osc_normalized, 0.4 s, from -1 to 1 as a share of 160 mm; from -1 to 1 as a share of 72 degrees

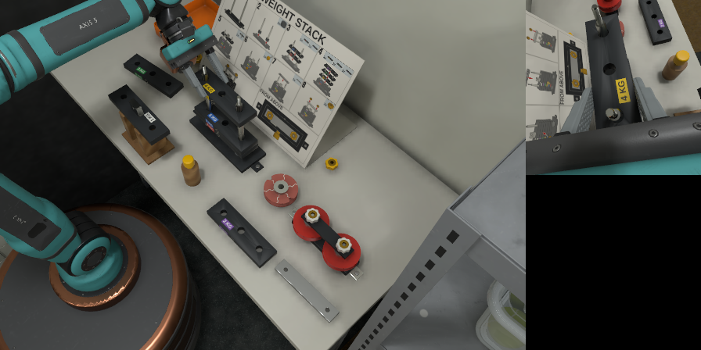R 427 -256 172, -28 -66 -69, -92 39 0, 52. Camera -195 -677 1001, 47 22 -85, 43 -91 0

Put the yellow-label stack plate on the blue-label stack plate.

[-0.002, 0.000, -0.371, 0.000, 0.000, 0.000, 0.35]
